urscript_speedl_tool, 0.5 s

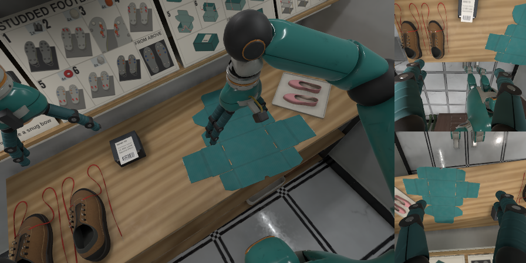R 56 430 292, 0 100 0, -90 0 -44, 126, tips 0 -75 146, 12 74 147, -12 74 147. L -322 345 218, 0 100 0, 90 0 44, 126, tips 0 75 145, 12 -74 147, -12 -74 147. Base. Camera 1636, -8 84 54, 100 10 0

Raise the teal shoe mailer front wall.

speedl(in_tool([0.000, 0.000, 0.000, 0.00, 0.00, 0.00]), a=5) # right
rq_move(0) # right
set_thumb([0.000, 0.000, 0.000]) # right
set_index([0.000, 0.000, 0.000]) # right
set_middle([0.000, 0.000, 0.000]) # right
speedl(in_tool([0.000, 0.000, 0.000, 0.00, 0.00, 0.00]), a=5) # left
rq_move(0) # left
set_thumb([0.000, 0.000, 0.000]) # left
set_index([0.000, 0.000, 0.000]) # left
set_middle([0.000, 0.000, 0.000]) # left
set_base([0.003, -0.169, 0.034])
